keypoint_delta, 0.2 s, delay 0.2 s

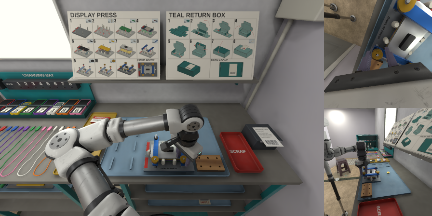R 85 485 286, 0 100 0, -62 0 78, 38. Base. Head 0 38. Camera 564, 0 62 79, 100 0 0

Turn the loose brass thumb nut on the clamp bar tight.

R501498500514501526486501473 B500500500
